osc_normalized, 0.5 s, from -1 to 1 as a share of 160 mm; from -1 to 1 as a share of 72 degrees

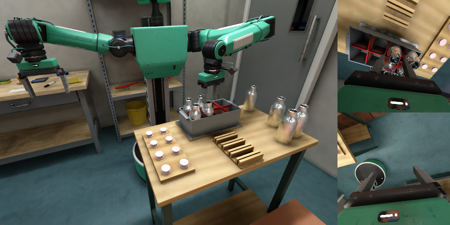R 440 -536 257, 0 0 -100, 0 -100 0, 110. L 550 101 169, 0 0 -100, 25 -97 0, 52. Base. Camera 1134 -253 466, -85 23 -48, 29 96 -4

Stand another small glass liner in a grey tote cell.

[-0.002, 0.003, 0.002, 0.000, 0.000, 0.000, -1.00, -0.189, 0.605, 0.190, 0.000, 0.000, 0.000, 0.05, 0.000, 0.000, 0.000]
